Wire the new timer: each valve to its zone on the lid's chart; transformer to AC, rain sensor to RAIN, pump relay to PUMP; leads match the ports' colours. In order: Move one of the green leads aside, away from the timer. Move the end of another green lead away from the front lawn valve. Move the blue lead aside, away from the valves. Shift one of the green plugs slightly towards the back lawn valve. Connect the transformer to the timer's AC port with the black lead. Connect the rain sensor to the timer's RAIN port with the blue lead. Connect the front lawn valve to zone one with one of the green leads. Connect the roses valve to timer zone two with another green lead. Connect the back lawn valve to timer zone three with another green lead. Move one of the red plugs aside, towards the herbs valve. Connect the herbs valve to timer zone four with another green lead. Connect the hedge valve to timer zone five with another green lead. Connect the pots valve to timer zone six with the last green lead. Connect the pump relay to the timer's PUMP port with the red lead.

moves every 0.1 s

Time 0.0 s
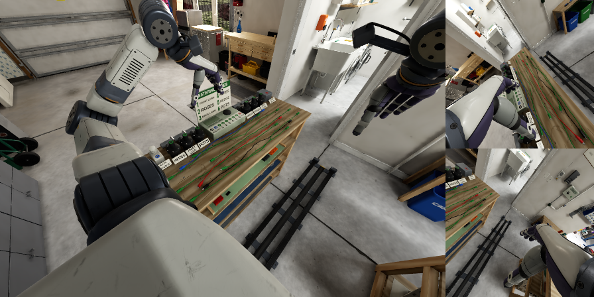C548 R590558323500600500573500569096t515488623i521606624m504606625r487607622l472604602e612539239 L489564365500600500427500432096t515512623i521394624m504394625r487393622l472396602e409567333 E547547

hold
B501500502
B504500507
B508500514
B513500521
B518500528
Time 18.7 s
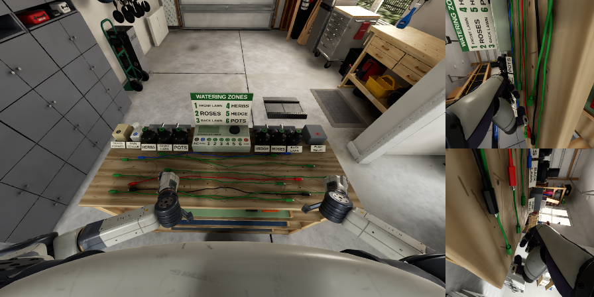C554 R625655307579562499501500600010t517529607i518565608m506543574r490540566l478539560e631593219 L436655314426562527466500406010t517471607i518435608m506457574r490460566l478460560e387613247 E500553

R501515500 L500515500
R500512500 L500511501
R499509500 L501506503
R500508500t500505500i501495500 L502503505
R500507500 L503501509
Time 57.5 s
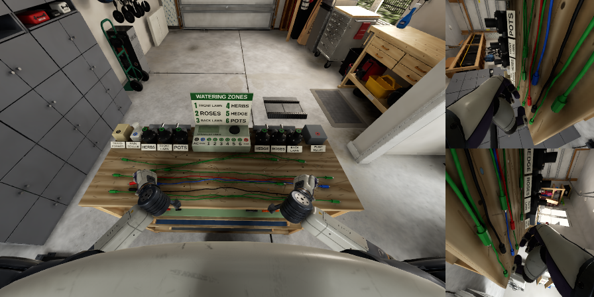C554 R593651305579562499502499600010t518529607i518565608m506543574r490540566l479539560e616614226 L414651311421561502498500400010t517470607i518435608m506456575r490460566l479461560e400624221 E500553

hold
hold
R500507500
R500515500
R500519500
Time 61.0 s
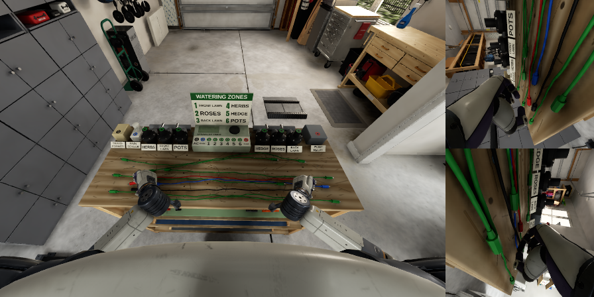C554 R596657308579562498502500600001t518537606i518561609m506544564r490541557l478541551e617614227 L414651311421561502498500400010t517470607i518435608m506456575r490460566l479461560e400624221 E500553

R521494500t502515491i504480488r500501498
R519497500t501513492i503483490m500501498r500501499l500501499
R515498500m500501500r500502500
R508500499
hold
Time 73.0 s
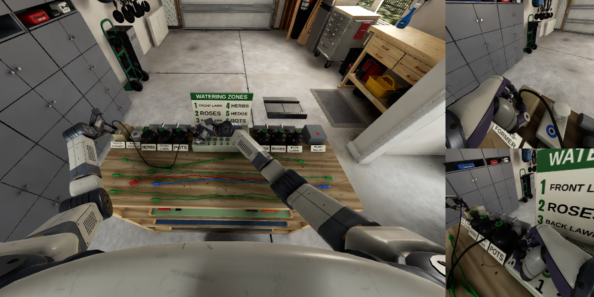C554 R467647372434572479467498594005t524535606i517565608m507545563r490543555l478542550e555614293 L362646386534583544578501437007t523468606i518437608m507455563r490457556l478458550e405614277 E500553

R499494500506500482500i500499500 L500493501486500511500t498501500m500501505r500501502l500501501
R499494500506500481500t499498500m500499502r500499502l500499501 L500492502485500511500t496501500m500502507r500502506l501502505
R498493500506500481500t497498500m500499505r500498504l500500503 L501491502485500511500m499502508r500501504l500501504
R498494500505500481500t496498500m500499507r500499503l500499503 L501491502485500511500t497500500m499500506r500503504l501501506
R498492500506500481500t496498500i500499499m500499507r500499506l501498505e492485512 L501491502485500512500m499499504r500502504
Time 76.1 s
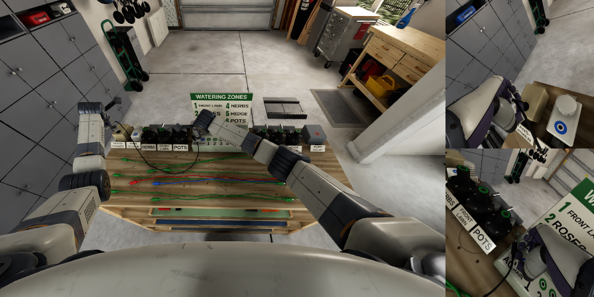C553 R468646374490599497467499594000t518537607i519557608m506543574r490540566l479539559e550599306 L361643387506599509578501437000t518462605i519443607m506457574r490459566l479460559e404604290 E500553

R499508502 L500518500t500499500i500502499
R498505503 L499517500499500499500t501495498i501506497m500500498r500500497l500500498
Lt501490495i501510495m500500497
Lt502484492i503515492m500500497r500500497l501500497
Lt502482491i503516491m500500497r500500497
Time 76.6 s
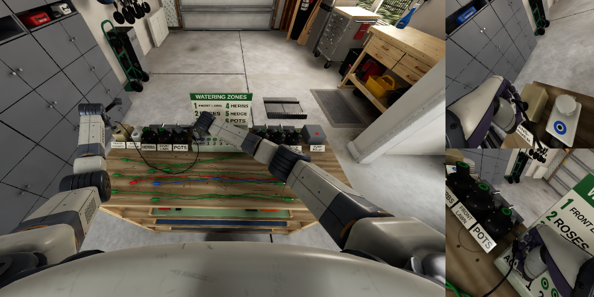C553 R468648374490599497467499594000t518537607i519557608m506543574r490540566l479539559e550598307 L360643387506599510578502437000t518463604i519443606m506457571r490460563l479460557e404605289 E500553

Lm500500497l501499498
R497502503 Lm500500497r500500497l500500498
R496503504 Lm500500497r500500497l500500498
R496503505 Lm500500497l500500498
Lt502483492m500500497r500499497l500499498
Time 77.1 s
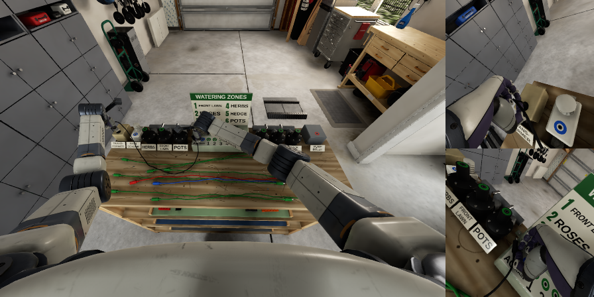C553 R468648374490599497467499594000t518537607i519557608m506543574r490540566l479539559e549598307 L360643387506599510578502438000t518462604i519443606m506457566r490460559l479460554e404605289 E500553

hold
Lm500499498l500499498
hold
Li502516492m500499498r499499499l500499499
Re501496503
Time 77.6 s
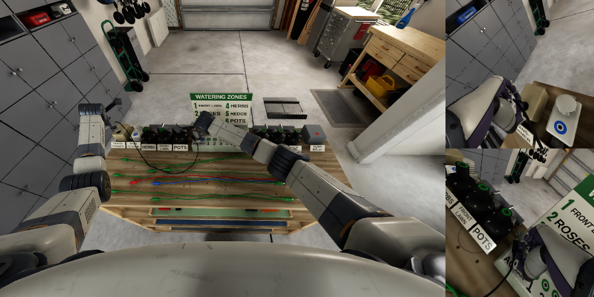C553 R467648374490599497467499594000t518537607i519557608m506543574r490540566l479539559e549598307 L360643387506599510578502438000t518462604i520443606m506456563r490459557l478459551e404605289 E500553

hold
Rt500499500i500501500e502493505
Rt500492500i499508500 Lt502484492i502514492r500499499
Lt502485493
Li502513493
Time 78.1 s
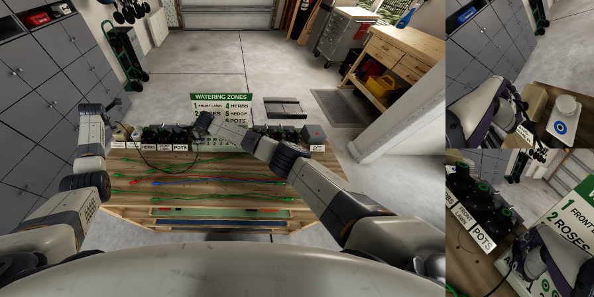C553 R467648374490599497467499594006t518532607i518563608m506543574r490540566l479539559e550596308 L360643387506599510578502437000t518463604i519443606m506455562r490457556l478458551e404605289 E500553

L500516500
hold
hold
R498500502
R497495502
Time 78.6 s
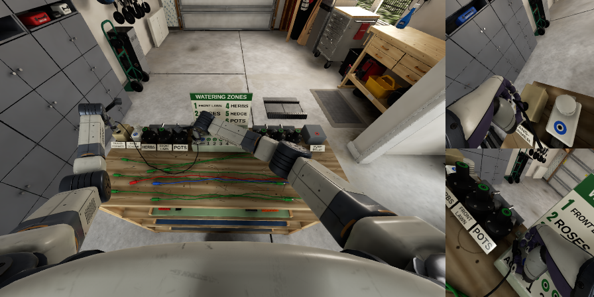C553 R467648374490599497467499594009t518529607i518565608m506543574r490540566l479539559e550596308 L360643387506599510578502437000t518463604i519443606m506455562r490457556l478458551e404605289 E500553

R497490503
R497487503
R498490502
R497496502
hold
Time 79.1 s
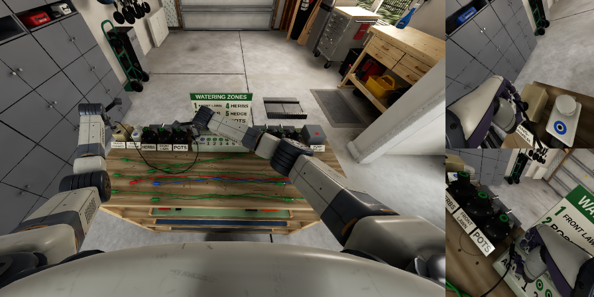C553 R467642374490599497467499594009t518529607i518565608m506543574r490540566l479539559e551594309 L360643387506599510578502437000t518463604i519443606m506455562r490457556l478458551e404605289 E500553

hold
L500515500
L500511500
L499506500
L499500500
L499496500t502486493
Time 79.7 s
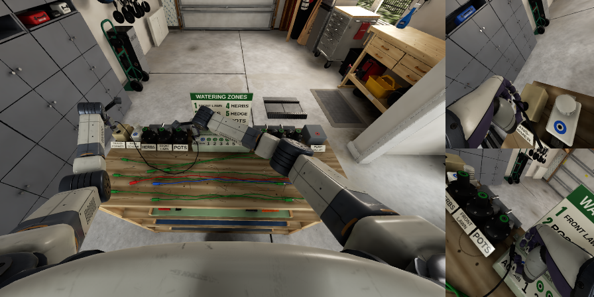C553 R467643374490599497467499594009t518529607i518565608m506543574r490540566l479539559e551594308 L361643386507599509578500437000t517462605i519444607m506455562r490457556l478458551e405604288 E500553

L499495500t502491495i502508495m500500503r500501502l500501501
L499494499t500501500i500499498m500501506r500502507l501501503
L497494495t500508502i499492500m500499508r500502506l501502507
R501500500 L493492491t499510502i498491501m500500506l501502506
L490489487m500500502r500500502
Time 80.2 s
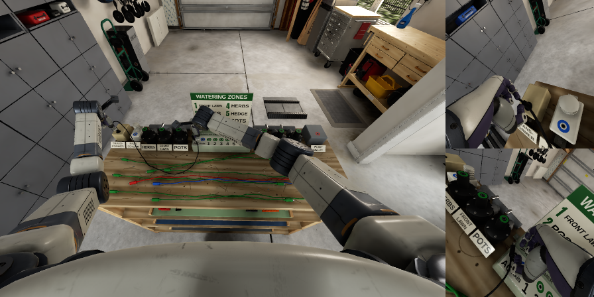C554 R467643374490599497467499594009t518529607i518565608m506543574r490540566l479539559e551594308 L360640384507599509578500437006t518468607i518438607m506455570r490460562l479460557e403605287 E500553

L489485486t500503500m500500502r500500502l500501502
L490479488m500500502r500500502l500500502
L493476489r500500502
L501479480499502500500m500500502r500500502
L509484469499505500500
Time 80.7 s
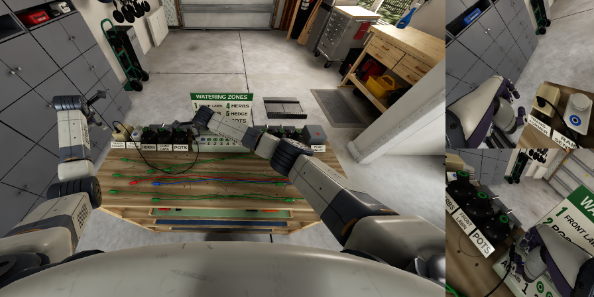C554 R467643374490599497467500594009t518529607i518565608m506543574r490540566l479539559e552594308 L356630376507599508577500437011t517471607i517435608m506456573r490460565l478461560e399606282 E500553

L516487461500508500500m500501501
L522487458500511500500m500501501
L528488459500513499500
L532490462500514499500
L536492465499514499500
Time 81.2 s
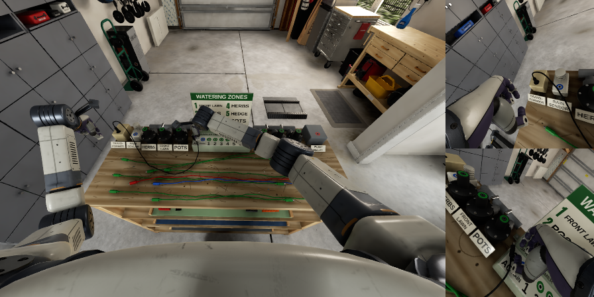C554 R467643374490599497467499594009t518529607i518565608m506543574r490540566l479539559e552594308 L368623356508599508564501423010t517471607i517435608m506457574r490460566l478461560e397616264 E500553

L539494468499514500500
L542495471499514500500
L543497473500513499500
L542498477500512499500
L538500481499511499500
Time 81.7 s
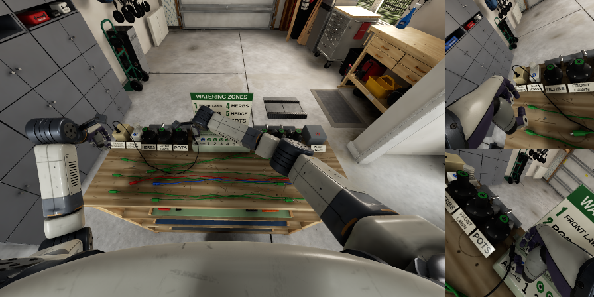C554 R467643374490599497467500594009t518529607i518565608m506543574r490540566l479539559e552594308 L387621343509599506547501412010t517471607i517435608m506457574r490460566l478461560e399623251 E500553

L532500485499509499500
L525500489499506499500
L514500494500503499500
hold
hold
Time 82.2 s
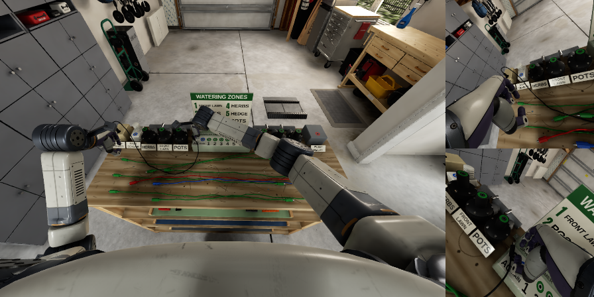C554 R467643374490599497467499594009t518529607i518565608m506543574r490540566l479539559e552594308 L399621336510599504537500407010t517471607i517435608m506457574r490460566l478461560e402625248 E500553

hold
hold
R500496499502496499500
R500492499505492498500
R500491500508488497500
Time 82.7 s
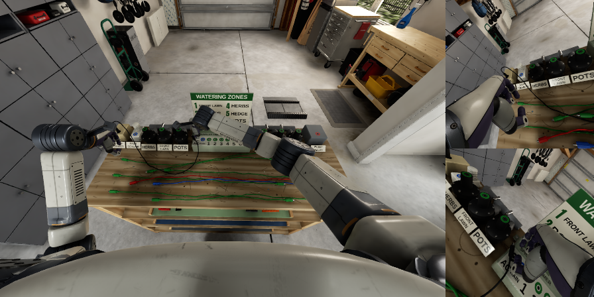C554 R468641374491600500462497593009t518529607i518565608m506543574r490540566l479539559e553593308 L399621336510599504537500407010t517471607i517435608m506457574r490460566l478461560e402625248 E500553

R499493500510486497500
R500494499511485496500e512495503
R500495499510484496500
R499495499510484497500
R500496500510484497500
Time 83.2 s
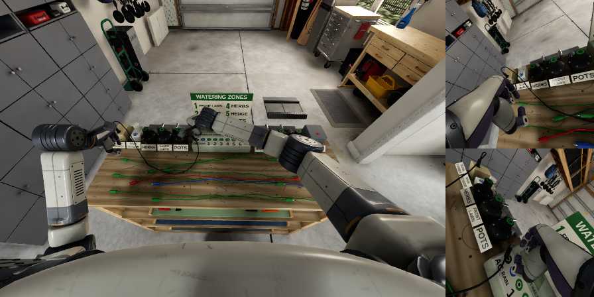C554 R467638374496599516439485577009t518529607i518565608m506543574r490540566l479539559e559592310 L399621337510599504537500407010t517471607i517435608m506457574r490460566l478461560e402625248 E500553

R499495500511484496500
R500495500511484496500
R499495499510485497500
R500495499510485497500
R499495499510485496500
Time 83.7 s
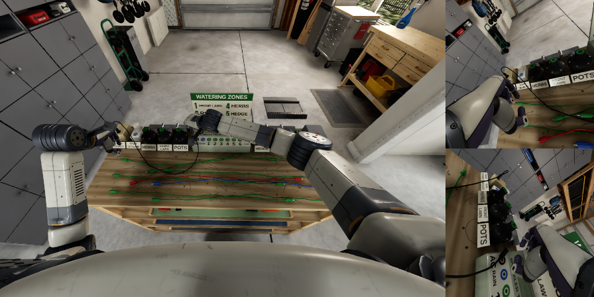C554 R467636375496595531421478556009t518529607i518565608m506543574r490540566l479539559e564589311 L399621337510599504537500407010t517471607i517435608m506457574r490460566l478461560e402625248 E500553

R499495500510484496500
R499495500510484496500
R499496500510484497500
R498496499510484497500e507484506
R498497500510485497500e505482506
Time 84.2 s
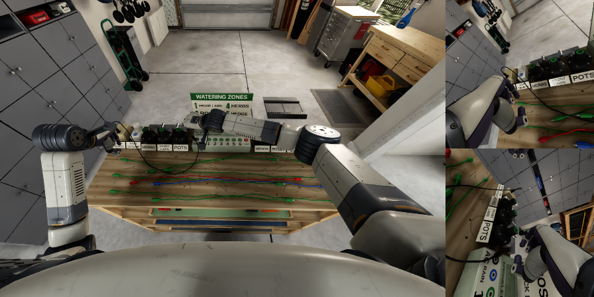C554 R466633375490587548406476524009t518529607i518565608m506543574r490540566l479539559e567583313 L399621337510599504537500407010t517471607i517435608m506457574r490460566l478461560e402625248 E500553

R498500500511484496500
R498503499510484496500
R498505499510484496500
R498505499510484497500
R498505499510484497500
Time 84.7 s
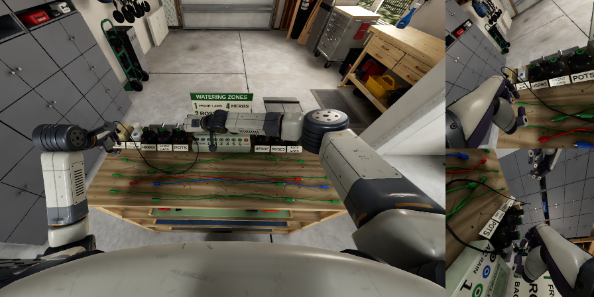C554 R465634375481579558402480496009t518529607i518565608m506543574r490540566l479539559e567573316 L399621337510599504537500407010t517471607i517435608m506457574r490460566l478461560e402625248 E500553

R499505500510485496500
R500504500511485496500e474454507 L500500500
R501504501511485496500e476466503
R501506499510484496500e481482501 Le499501502
R500506499509484496500e485491500 Le499499501
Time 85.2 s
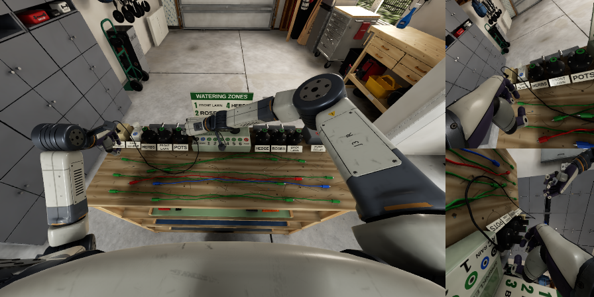C554 R464635376467567566407491463009t518529607i518565608m506543574r490540566l479539559e557554319 L399620337510599504537500407010t517471607i517435608m506457574r490460566l478461560e402624248 E500553

R500507499509486496500e490500500
R500508499508488497500e494505500 Le500500500
R500506499e497505500
Re499502500
hold
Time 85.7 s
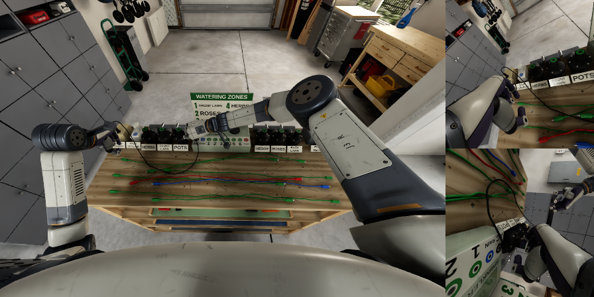C554 R464638375459562567415500448009t518529607i518565608m506543574r490540566l479539559e554555319 L399621337510599504537500407010t517471607i517435608m506457574r490460566l478461560e402625248 E500553

R500501500500500500500
R500501500
R500502500
R500507499
R500514498e502517500
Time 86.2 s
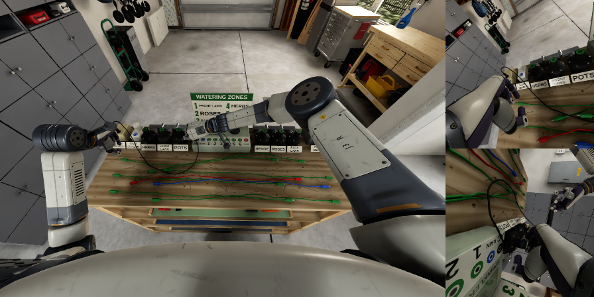C554 R464639375459562567415500448009t518529607i518565608m506543574r490540566l479539559e554557319 L399621337510599504537500407010t517471607i517435608m506457574r490460566l478461560e402625248 E500553

R500519498501499500500e505523498
R501520500e503525498
R501517500e502518497
R501512500e501513498
R500506500
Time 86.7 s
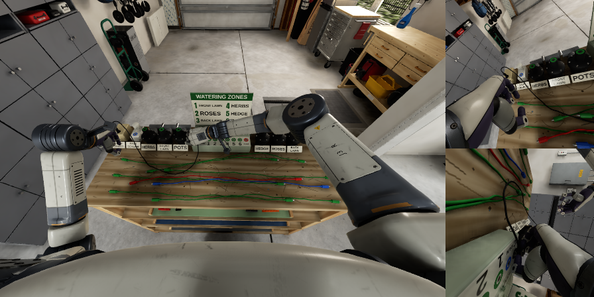C554 R464648375459561567415500447009t518529607i518565608m506543574r490540566l479539559e555566318 L399621337510599504537500407010t517471607i517435608m506457574r490460566l478461560e401624248 E500553

hold
hold
hold
Rt500505500i500495500
R500502500
Ri501495500
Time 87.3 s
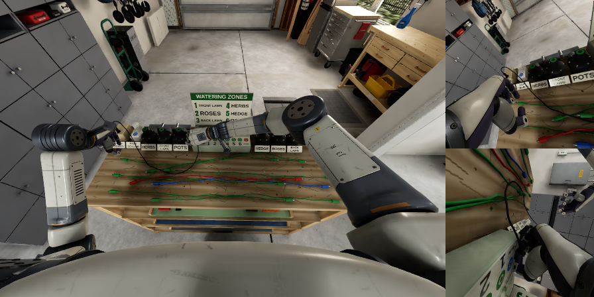C554 R464648375459561567415500447005t516533606i518562609m506543574r490540566l479539559e555567318 L399620337510599504537500407010t517471607i517435608m506457574r490460566l478461560e401625248 E500553

Rt502503498i501495497
Rt503514492i503484490m500500498r500500498l500500498
Rt505524484i506476481m500500497r500500497l501500497
Rt504524484i504474478m500500497
Rt505524484i502473478m500500497r500500497l501501497
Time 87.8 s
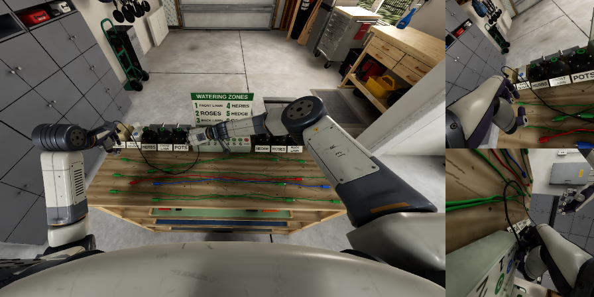C554 R463648374458562567415500447000t517541602i519559607m506543570r490540563l479539557e555567318 L399621337510599504537500407010t517471607i517435608m506457574r490460566l478461560e402624248 E500553

Rm500500497r500500497
Rt503517490i506474479m500501498l500500498
Rt503519488i507474478m500501498r500500497l500500498
Ri507473477m500500497l500500498
Rt503521484i507472476m500500498r500501497l500501498
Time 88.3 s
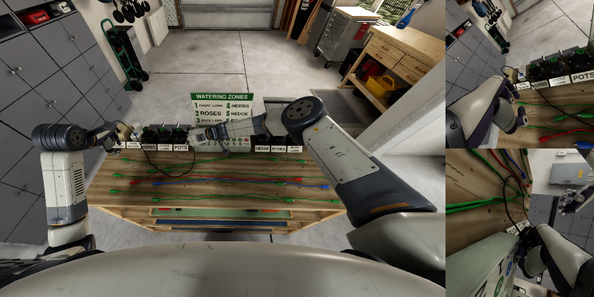C553 R463648374458562567415500447000t519546603i519556608m506546564r490540559l479540553e555567318 L399620337510599504537500407010t517471607i517435608m506457574r490460566l478461560e402624248 E500553

Rt504521483m500499498l500501498
R505500504i507471475r500501498
R502499502t505521481r500501499l500501499
R499498500r500501499l500501499
R499496500i507471475r500501499
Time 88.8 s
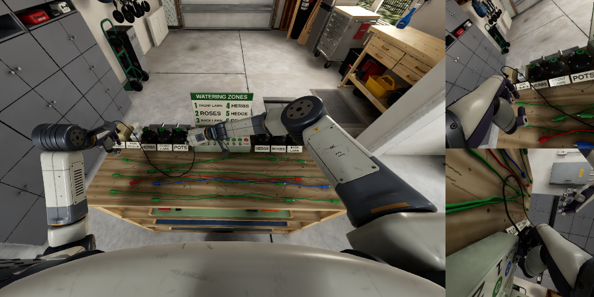C554 R462648374459562567415500447000t519546604i519555608m506545562r490542557l478542551e554567318 L399620337510599504537500407010t517471607i517435608m506457574r490460566l478461560e402624248 E500553

R501495500t504522480r499501499
R507495501500502500500t504523479i506474477r499501499
R510496502500503500500t503520483i505476481
R513498503500504500500t502516487i504479485r500501499
R513500503500504500500i505479485
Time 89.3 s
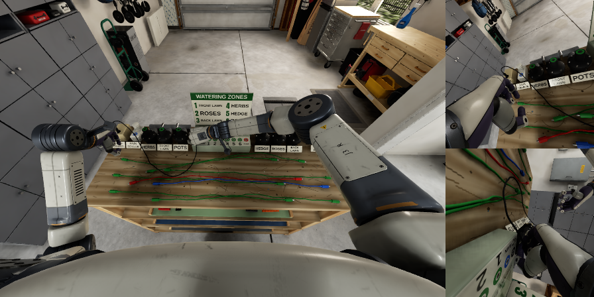C554 R466646375462562569413500451000t518545605i519552608m506545562r490543556l478542551e558566318 L399620337510599504537500407010t517471607i517435608m506457574r490460566l478461560e401624248 E500553

R514502503500505500500t503518486i505479484
R513502502500504500500
R512504502500504500500
R510504502500503500500
hold
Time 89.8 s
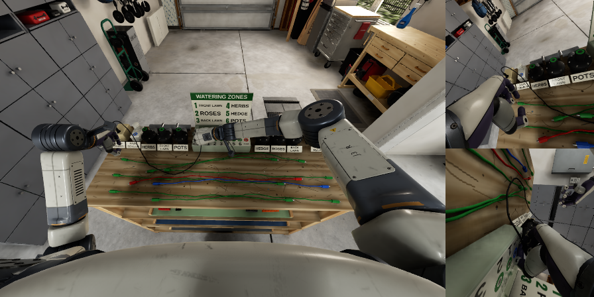C554 R472648376466562571410500457000t518544605i519552608m506545562r490543555l478542551e565569317 L399620337510599504537500407010t517471607i517435608m506457574r490460566l478461560e401624248 E500553

hold
R500500500
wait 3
R501499500
R502499498
hold
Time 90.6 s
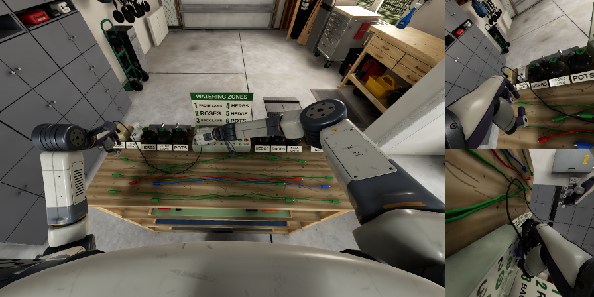C554 R473648375466562571410500457000t518544605i519552608m506545562r490543555l478542551e566569317 L399620337510599504537500407010t517471607i517435608m506457574r490460566l478461560e402624248 E500553

hold
R500499500
hold
hold
R500501500
R500502500r500500501
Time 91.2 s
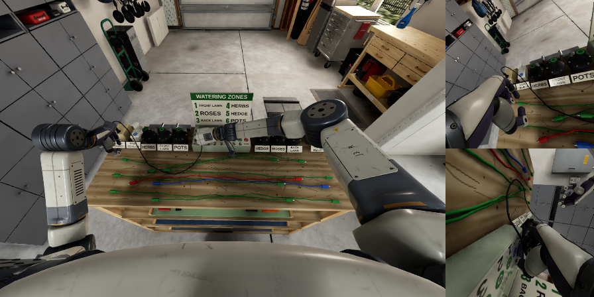C554 R473647375466562571410500457000t518544605i519552608m506545562r490543555l478542551e567569317 L399620337510599504537500407010t517471607i517435608m506457574r490460566l478461560e401624248 E500553

Rt502512491i503486489m500500502r500499502l500499501
Rt500496498i500503497m500499507r500498506l500499503
Rt499483502i498516500m500500508r500499506l501498507
Rt499483501i498517500m500499510r500498508l501499505
Rt499485502i498515499m500500509r500499505
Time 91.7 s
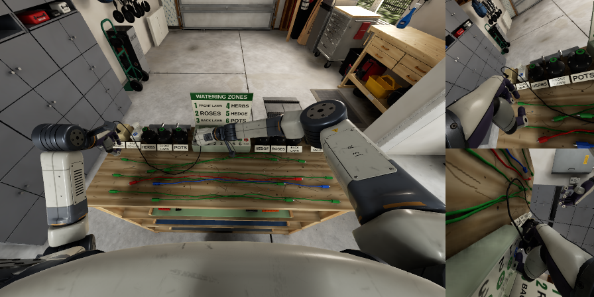C554 R473648375466562571410500457009t517531606i518566610m507544568r490541563l478540557e567569317 L399620337510599504537500407010t517471607i517435608m506457574r490460566l478461560e401624248 E500553

Ri499507497m499500508r500499503l500500502
Ri499502496
Ri499498496m499501505r500500501
Ri500496499m500500502l500500501
Ri500496501m500500499
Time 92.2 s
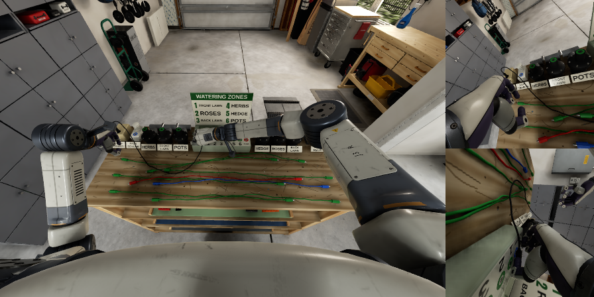C554 R473648375466562571410500457019t517524606i517573606m506544577r490540566l478540559e567569317 L399620337510599504537500407010t517471607i517435608m506457574r490460566l478461560e401624248 E500553

Rm500500497
Rl501499501
hold
hold
R501490500
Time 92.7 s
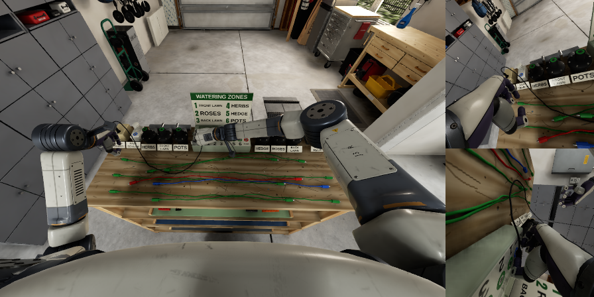C554 R473648375466562571410500457017t517524606i517570607m506544574r490540566l479539560e567569317 L399620337510599504537500407010t517471607i517435608m506457574r490460566l478461560e401624248 E500553

R503481500
R505476500
R507480499500499500500
R505488499
hold
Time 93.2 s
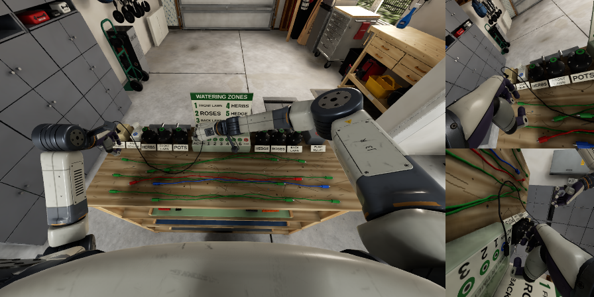C554 R475639375466562571410500456017t517524606i517570607m506544574r490540566l479539560e570561318 L399620337510599504537500407010t517471607i517435608m506457574r490460566l478461560e401625248 E500553

R500499500
hold
R500500500500501500500t500504500i500496500
R499504501500506500500t500507498i501493498m500500499r500500499l500500499
R497508503500511500500t500503500i500497500m501500500r500500499l500501500
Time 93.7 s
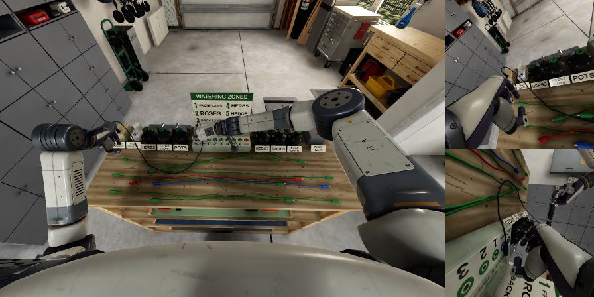C554 R475639375468562572409500459012t517528606i517567607m506544574r490540566l479539560e571563317 L399620337510599504537500407010t517471607i517435608m506457574r490460566l478461560e401624248 E500553

R497511503500514500500t501508497i502492497m500500499l500500499
R498510502500515500500t501499501i500501501m500500501r500500501l500500501
R500511501500514500500t501505498i501493498m500500499r500500499l500500499
R501510501501511500500t500496502i499504502m500500501r500500501l500500501
R501511500501507500500
